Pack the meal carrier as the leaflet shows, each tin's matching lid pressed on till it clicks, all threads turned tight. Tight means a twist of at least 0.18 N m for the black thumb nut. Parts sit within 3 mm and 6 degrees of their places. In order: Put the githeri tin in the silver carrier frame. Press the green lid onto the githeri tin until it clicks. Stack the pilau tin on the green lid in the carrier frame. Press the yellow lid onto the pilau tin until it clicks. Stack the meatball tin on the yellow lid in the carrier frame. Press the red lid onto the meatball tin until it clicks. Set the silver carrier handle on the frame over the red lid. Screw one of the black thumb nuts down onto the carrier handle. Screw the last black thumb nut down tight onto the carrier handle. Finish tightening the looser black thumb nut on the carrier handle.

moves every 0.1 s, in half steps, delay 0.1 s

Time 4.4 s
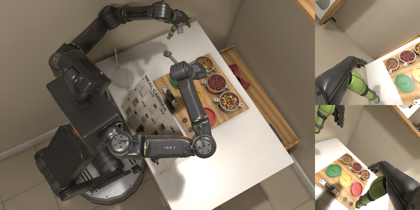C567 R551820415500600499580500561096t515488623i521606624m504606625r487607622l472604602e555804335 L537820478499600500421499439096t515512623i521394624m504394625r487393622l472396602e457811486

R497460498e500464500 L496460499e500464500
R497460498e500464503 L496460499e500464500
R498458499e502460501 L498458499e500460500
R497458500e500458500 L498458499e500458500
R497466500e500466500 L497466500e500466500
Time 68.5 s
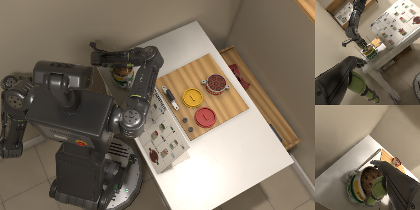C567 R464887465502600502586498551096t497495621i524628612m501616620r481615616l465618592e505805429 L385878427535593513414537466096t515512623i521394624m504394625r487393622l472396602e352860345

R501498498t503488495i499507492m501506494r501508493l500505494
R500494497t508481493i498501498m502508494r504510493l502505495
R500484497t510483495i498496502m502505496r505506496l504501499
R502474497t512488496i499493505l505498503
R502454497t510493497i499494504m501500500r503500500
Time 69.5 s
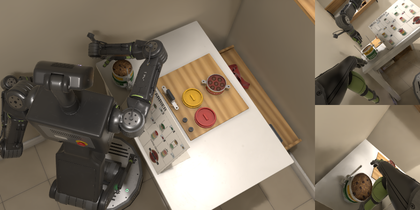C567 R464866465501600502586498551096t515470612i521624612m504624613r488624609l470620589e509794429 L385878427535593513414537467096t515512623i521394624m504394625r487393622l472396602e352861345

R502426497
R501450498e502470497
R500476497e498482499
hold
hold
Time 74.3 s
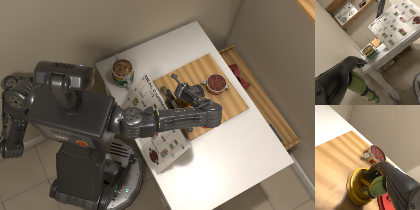C567 R564906432500600500586500551025t515527625i521567625m504567625r488568621l472570610e565806367 L386878427535593513413537467096t515512623i521394624m504394625r487393622l472396602e352860345

R498500499
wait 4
Rt500506500i500496500m500495500r500495500l500495500
hold
Ri500496500m500495500l500494500
Rt500506499i500496500m500495500r500495500l500494500
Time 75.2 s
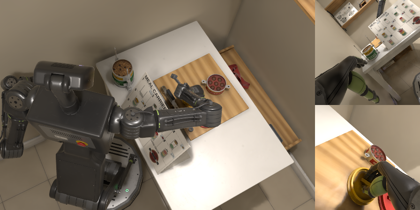C567 R564906431500600500586500551020t515529625i521564625m504564625r488564621l472566610e565806367 L386878427535593513413537467096t515512623i521394624m504394625r487393622l472396602e352860345

Rt500506499i500496500m500495500l500494500
Rt500506500i500496500m500495500r500495500l500494500
Rt500499500i500496500m500494500r500495500l500494499
Ri500496500m500500499r500495500l500494499
Ri500495500m500500499r500495500
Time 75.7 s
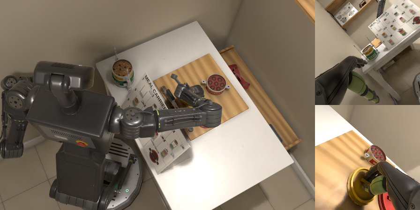C567 R564906432500600500586500551010t515534625i521559625m504558626r488558622l472558610e565806367 L386878427535593513413537467096t515512623i521394624m504394625r487393622l472396602e352860345

Rr500495500
Rt500508498i500498499m500496499
Rt501513497i499496498m500495499r500498500
Rt501517495i499494497m501494499
Rt501513496m501496499
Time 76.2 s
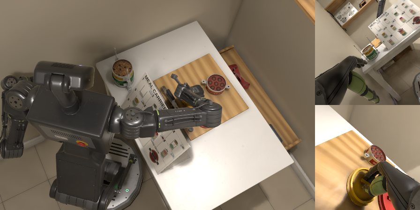C567 R564906432500600500586500551008t515534624i521557625m504557625r487552622l472553609e565807367 L386878427535593513413537467096t515512623i521394624m504394625r487393622l472396602e352860345

R499494502t501514496m501495498
R499486502t501514495i500493497
R500470500
R500450500m500494497
R499444502e507472480
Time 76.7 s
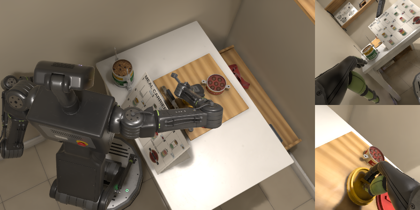C567 R564902431500600500586500551007t516535624i521557625m504557626r487552622l472553609e565805365 L386878427535593513413537467096t515512623i521394624m504394625r487393622l472396602e352860345

R498456499e504480483
R498474499e503488490
R498488499e501496496
hold
hold
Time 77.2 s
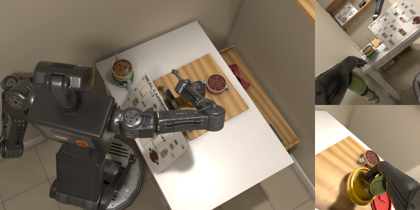C567 R564894431500600500586500551007t516535624i521557625m504557625r487552622l472553609e566801361 L386878427535593513413537467096t515512623i521394624m504394625r487393622l472396602e352860345

hold
R498482503
R493462507
R470442525
R449430545
R430428561500498500500
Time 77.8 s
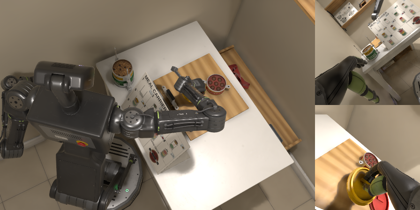C567 R562888434500600500586500551007t516535624i521557625m504557625r487552622l472553609e566800361 L386878427535593513413537467096t515512623i521394624m504394625r487393622l472396602e352860345

R424436566t499513496r500498499
R420440571498498499500e480480587
R421442569e473476589
R424442569e469480586
R423442568500498500500e462478581
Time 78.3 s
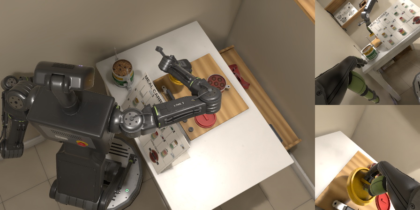C567 R543871452501600499586499552007t515535624i521557625m504556625r487551621l472553609e562795380 L386878427535593513413537466096t515512623i521394624m504394625r487393622l472396602e352861345

R423444568e458478580
R422442565e449476579
R419442563
R412446555500498500500
R402456534
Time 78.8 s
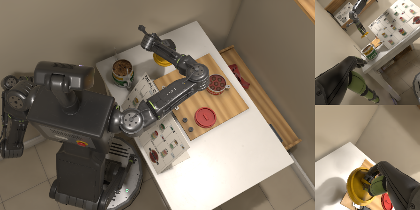C567 R522856470501600499585499552007t515535624i521557625m504556625r487551621l472553609e550789401 L386878427535593513413537467096t515512623i521394624m504394625r487393622l472396602e352861345

R394470511
R390484486500498500500e442490550
R391494467e444494544
R392500458e441498542
R395504457500498500500e431494542
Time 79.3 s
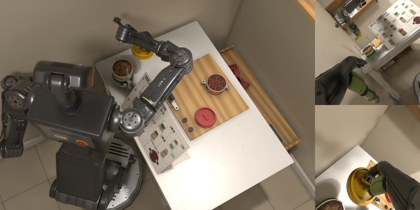C567 R493849472501600499584499554007t515535624i521557625m504556625r487551621l472553609e534786416 L385878428535593513413537467096t515512623i521394624m504394625r487393622l472396602e352860345

R405500462e431472535
R422498469e434462527
R447498477e451472517
R469498485
R489500492
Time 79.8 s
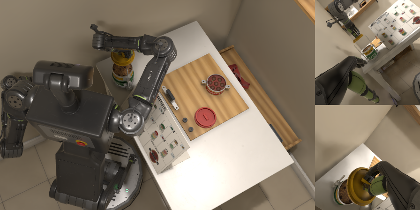C567 R470850464502600500584499554007t515535624i521557625m504556625r487551621l472553609e517780425 L385878427535593513414537467096t515512623i521394624m504394625r487393622l472396602e352860345

hold
hold
hold
hold
hold
R503498495i499494498m500493497
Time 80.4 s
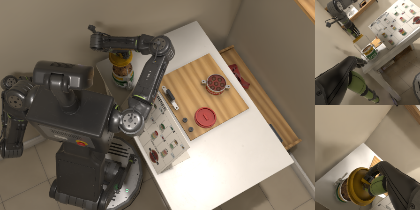C567 R468850463501600500584499554007t515535624i521557625m504556625r487551621l472553609e516781425 L385878427535593513414537466096t515512623i521394624m504394625r487393622l472396602e352860345

hold
hold
hold
R502512497
R502534497
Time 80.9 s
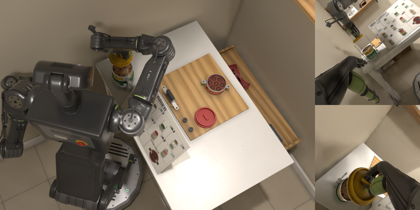C567 R469850463501600500584499554007t515535624i520558625m504556625r487551621l472553609e516781425 L385878427535593513414537466096t515512623i521394624m504394625r487393622l472396602e352860345

R501566498
R503590500
R504594498500502500500e483554510
R504576498500502500500
R501552496t498513496i500493498
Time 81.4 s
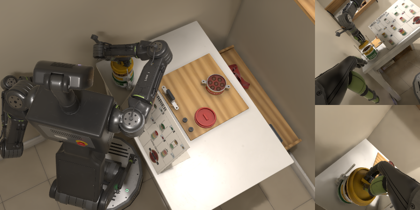C567 R469870463502600499584499554007t515535624i520558625m504556625r487551621l472553609e514792427 L385878428535593513414537466096t515512623i521394624m504394625r487393622l472396602e352861345

R502530497
R501512498
R501502498
hold
hold
R500496500
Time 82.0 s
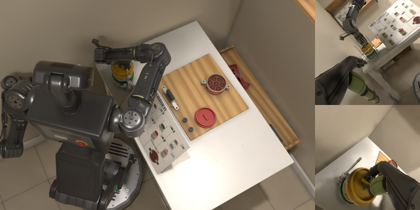C567 R469877462501600499584499554007t515534624i521557625m504556625r487551621l472553609e513797428 L385878427535593513414537467096t515512623i521394624m504394625r487393622l472396602e352861345

R500498500
R500502500
R500510497
R500512497
R501514498
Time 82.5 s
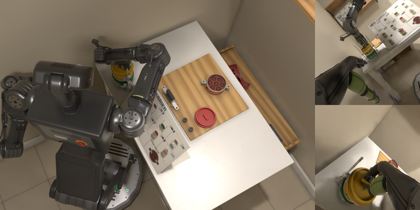C567 R469878463501600499584499554007t515534624i521557625m504556625r487551621l472553609e512798428 L385878427535593513414537466096t515512623i521394624m504394625r487393622l472396602e352861345

R501514498
R502516497
R502524497
R504530498t502514495m501496498r500501500
R504532498
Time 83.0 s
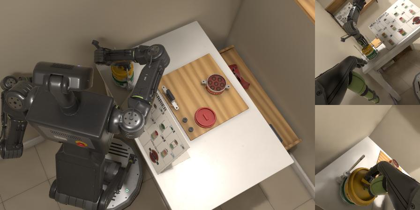C567 R469880463501600500584499554007t514535624i521557625m503556625r487551621l472553609e512799428 L385878427535593513414538467096t515512623i521394624m504394625r487393622l472396602e352861345

R504534498
hold
R504536498
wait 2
R502524497e494506501
R502514497e490500503
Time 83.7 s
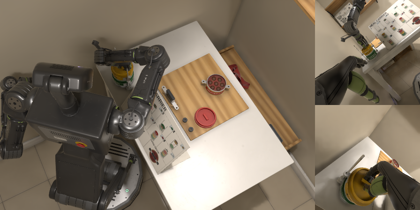C567 R469880463501600501584499554007t515534624i521557625m504556625r487551621l472553609e512800428 L385878427535593513414538467096t515512623i521394624m504394625r487393622l472396602e352861345

R501504498
R502494497
R501486498
R501482498
R501484498
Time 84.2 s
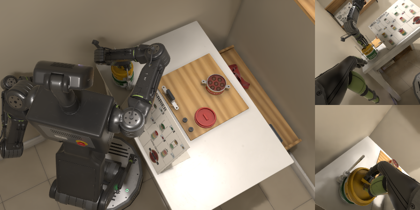C567 R469879463501600499584499554007t516535624i521558625m504557625r487552621l472553609e512798428 L385878428535593513414537466096t515512623i521394624m504394625r487393622l472396602e352861345

hold
hold
hold
R501500498t500513496i500492497m500494498
R501504498
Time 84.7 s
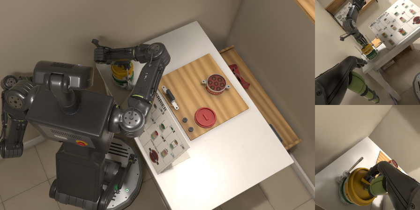C567 R469878463501600499584499554007t516535624i521558625m504557625r487552621l472553609e512797428 L385878428535593513414537466096t515512623i521394624m504394625r487393622l472396602e352861345

R502506497
R502502497
R501500498
R501498498
hold
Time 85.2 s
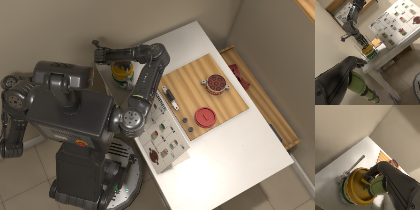C567 R469879463501600499584499554007t516534624i521557625m504556626r487552621l472553609e512799428 L385878427535593513414537466096t515512623i521394624m504394625r487393622l472396602e352861345

hold
Rt500507498i500497499m500497499
Rt500501500i500501500m500500501
Rt500498500i500502500m500502500r500502500l500502500
Rt500496500i500504500m500504500r500505500l500505500
Rt500491500i500509500m500508499r500511500l500515500
Ri500508500m500510499l500513500
Rt500496500r500510500
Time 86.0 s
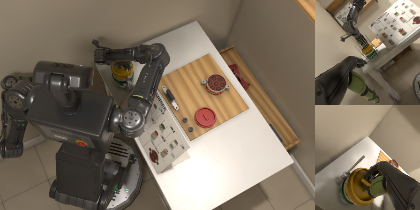C567 R469879463501600499584499554020t515528625i522564625m504562626r487559621l472563609e512798428 L385878427535593513414537466096t515512623i521394624m504394625r487393622l472396602e352861345

Rm500503500r500507500l501504500
Rt500501500
hold
R502492497
R502484497
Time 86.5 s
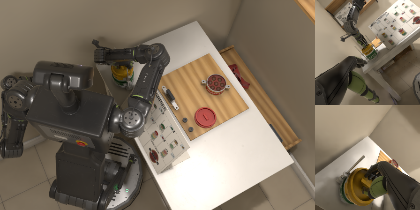C567 R469879463501600499584499554026t515526625i521567625m504567625r487568621l473569609e512798428 L385878427535593513414537466096t515512623i521394624m504394625r487393622l472396602e352861345

R501466498
R500446497
R501424498e513450495
R502402497e513436492
R502404497e511442491
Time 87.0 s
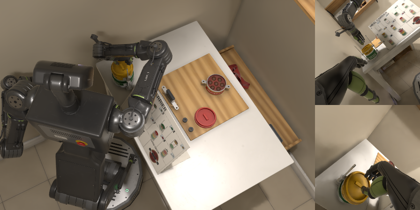C567 R469865463501600499584499554026t515526625i521567625m504567625r487568621l473569609e514792427 L385878428535593513414537467096t515512623i521394624m504394625r487393622l472396602e352860345

R501426496e509458491
R501456498
R501482498
hold
hold
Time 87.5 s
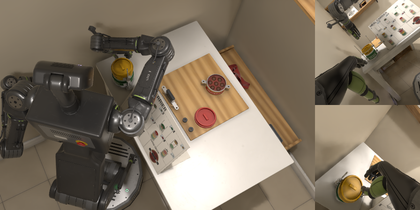C567 R469852463501600499584499554026t515526625i521567625m504567625r487568621l473569609e516782426 L385878427535593513414537466096t515512623i521394624m504394625r487393622l472396602e352861345

R517498504500498500500t500495500i500506500m500506500r500506500l500506500
R539498511500494500500t500483500i500518500m500516500r501513501l500518500
R573498522502488501500t500472500i500529500m500524501r501523501l498527497
R597500532500482503500t500468498i499527500m500531500r500532500l498530492
R613498538500480500500t500467493i500536489m500538491r500535493l499527486e583490449
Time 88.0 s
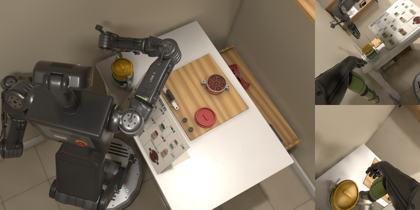C567 R479852467501600499581500559067t515506625i522590626m504586626r488585623l472591608e523782422 L385878427535593513414537467096t515512623i521394624m504394625r487393622l472396602e352861345

R615498538500482500500t501469487i500529486m500532487r500535486l500523484e574494447
R613500534502482501500t501477488i500521488m500520489r500523487e573498442
R614504527502480501500t499488492i500511493m500511493e571508438
R614510512502480501500t499496496i500504497l499505495e566510434
R616520496502480501500e563512429
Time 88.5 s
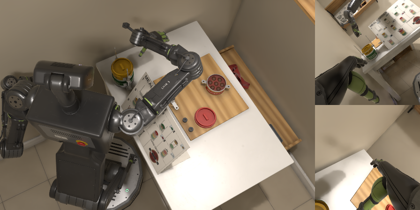C567 R510853476501600499568500573096t516469612i521624612m504624613r488626609l471619591e543781407 L385878427535593513414537466096t515512623i521394624m504394625r487393622l472396602e352860345

R613526480503480500500
R609532467501480498500l500501499
R607534460500482500500
R607536460502482501500e541522419
R604534461502482501500e532518424
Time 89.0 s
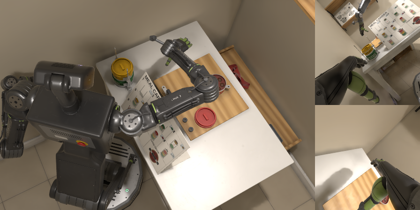C567 R540862469500600499554501584096t515468611i521625611m504626612r488626608l470622588e559787386 L386878427535593513413537467096t515512623i521394624m504394625r487393622l472396602e352861345

R603534463501480498500e524516431
R604536461501480498500
R605534462502482501500
R605534462502482501500
R603534463501482498500
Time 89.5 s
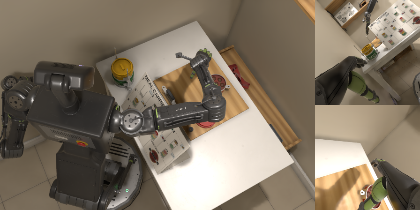C567 R569872458500600499538501593096t515468611i521625611m504626612r488626608l470622588e565791368 L386878427535593513413537467096t515512623i521394624m504394625r487393622l472396602e352861345

R594538464501482498500
R586540468501482498500e501532491 Le502500501
R571548477501486498500e499542502
R546560484500492500500
R523556492500496500500
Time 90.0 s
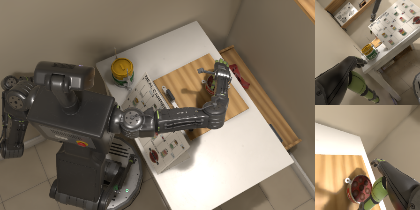C567 R592884450500600500524500597096t515468611i521625611m504626612r488626608l470622588e566799363 L386878427535593513413537467096t515512623i521394624m504394625r487393622l472396602e353861345

R508538496
R498520499
R497504500
hold
R498498499
hold
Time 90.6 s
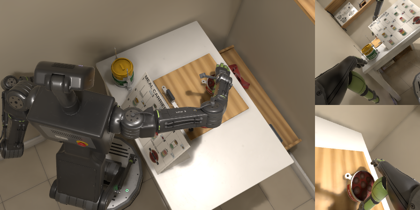C567 R594892449500600500523500597096t515468611i521625611m504626612r488626608l470622588e565804366 L386878427535593513413537467096t515512623i521394624m504394625r487393622l472396602e352861345

R496504499
R494512498500498497500
R494522498
R496528499
R496532499
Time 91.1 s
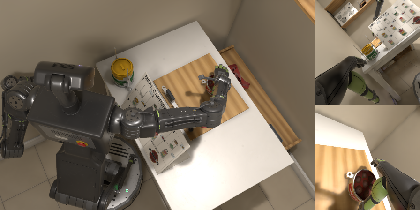C567 R593896449501600499522500598096t515468611i521625611m504626612r488626608l470622588e565806367 L386878427535593513413537467096t515512623i521394624m504394625r487393622l472396602e352861345

R497532500
R498526499
R498516499
R497506500
hold
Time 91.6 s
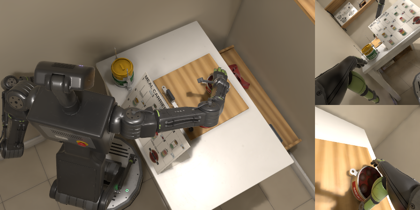C567 R593903449501600499522500598096t515468611i521625611m504626612r488626608l470622588e563811369 L386878427535593513413537467096t515512623i521394624m504394625r487393622l472396602e352861345

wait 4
R497496500
hold
hold
Rt498500501i500498502m500499502r499499502l498500500
Rt487508505i502495505m500495506r499495506l495496504
Rt488517509i502494505m500488505r499485507l495497503
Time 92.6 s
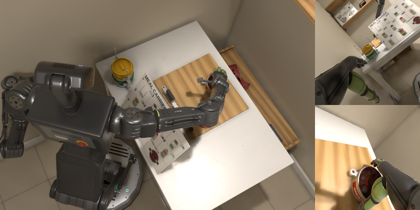C567 R593903449501600499522500598096t514468611i521624612m504626613r487626609l470621588e563811370 L386878427535593513413537467096t515512623i521394624m504394625r487393622l472396602e352861345

Rt488522509i502497503m499486505r498485507
Rt493523507i501501500m499486504r498484506l498502498
Rt498530506m499489504r499484504
Rt498532504i500503499m500490504r499484504
R498498499t500537503m500488504r498484503
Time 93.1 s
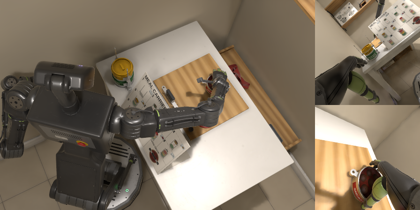C567 R593903449501600500522500598096t501491621i524622615m503613620r485610617l465618592e563811370 L386878427535593513413537467096t515512623i521394624m504394625r487393622l472396602e352861345

Rt496538501i500502499
Ri500503498r499483503
R500498500t495535501
Rm501486503r501481504
hold
hold
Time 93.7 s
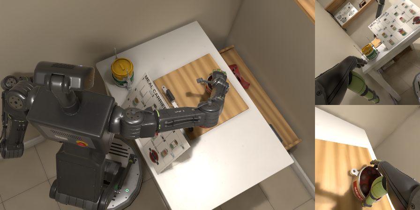C567 R592903449501600500522500598096t500496622i524626613m502614621r482612617l465618592e563811369 L386878427535593513413537467096t515512623i521394624m504394625r487393622l472396602e352861345

R502490501
R502482501
R499464502
R497450500500500500500e507462490
R498438499
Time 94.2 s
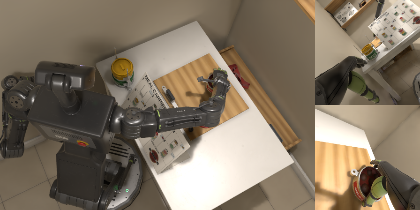C567 R593899449501600499522500598096t499496622i524626613m501615621r482613617l465618592e564809368 L386878427535593513413537467096t515512623i521394624m504394625r487393622l472396602e352861345

R497438500
R497452500
R498468499
R498482499
hold
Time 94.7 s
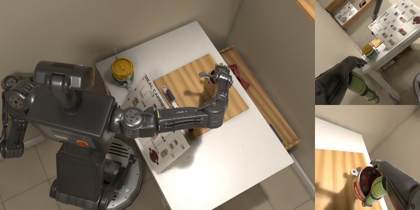C567 R593888449501600499522500598096t499496622i524626613m501615621r482613617l465618592e566801365 L386878427535593513413537467096t515512623i521394624m504394625r487393622l472396602e353860345

hold
hold
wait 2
R496480499500502500500
R492464501500506500500
R469446510501510498500
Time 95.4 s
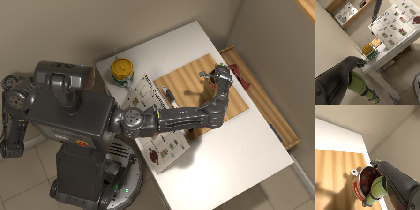C567 R593887449500600499522501597096t499496622i524626613m501615621r482613617l465618592e566801364 L386878427535593513413537466096t515512623i521394624m504394625r487393622l472396602e353860345

R444436517501514498500
R424440524500516500500
R416450529500518500500
R412456531500518500500
R412456531501516498500
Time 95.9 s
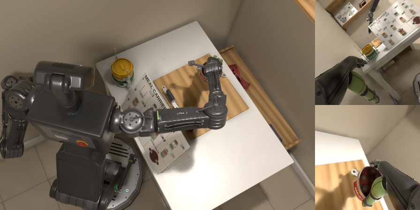C567 R578874454501600500535500594096t499496622i524626613m501615621r482613617l465618592e566794362 L386878427535593513413537467096t515512623i521394624m504394625r487393622l472396602e353860345

R412458531500516500500e494486533
R412458531502516501500e490480545
R412458531500516500500
R411458528500516500500
R410458530500516500500
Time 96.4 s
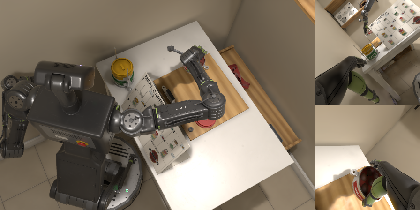C567 R555863463501600501549499587096t499496622i524626613m501615621r482613617l465618592e564790372 L386878427535593513413537466096t515512623i521394624m504394625r487393622l472396602e353861345

R413460529500516500500
R413458529500516500500e469480571
R411458528500516500500e465476571
R411458528500514500500e455472574
R411460525500516500500
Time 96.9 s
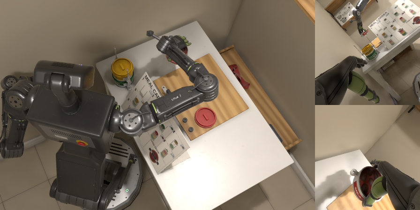C567 R532853471500600501562499578096t499497622i524626613m501615621r482613617l465618592e557785389 L386878427535593513413537467096t515512623i521394624m504394625r487393622l472396602e353860345

R407462517501516498500
R404470508501516498500
R402480497500516500500e440484563
R404488486500516500500e439486558
R405492479500516500500e441492552
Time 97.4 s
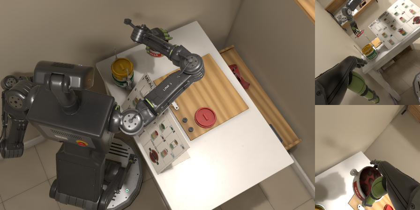C567 R507846476501600502573498568096t499496622i524626613m502615621r482613617l465618592e543781407 L385878427535593513413537467096t515512623i521394624m504394625r487393622l472396602e353861345

R405496472500516500500e438498549
R406498470500516500500e431502549
R406498470500516500500e428504547
R406498470500516500500e423506543
R409500472500514500500e418508540
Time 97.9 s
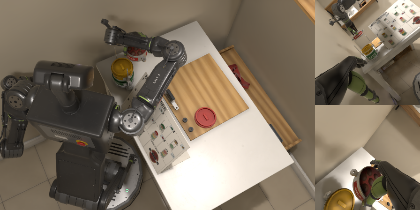C567 R481845470501600503583498556096t499497622i524626613m502615621r482613617l465618592e526780420 L385878427535593513413537466096t515512623i521394624m504394625r487393622l472396602e353860345

R429514476500512500500e435514530
R453526484500508500500e454518519
R480528491
R496520495
R502508497
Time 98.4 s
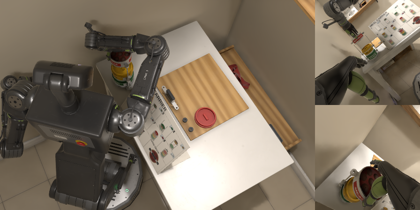C567 R464851465501600503588497548096t499496622i524626613m502615621r482613617l465618592e511784428 L385878428535593513414537466096t515512623i521394624m504394625r487393622l472396602e353861345

hold
hold
hold
hold
hold
R505496496
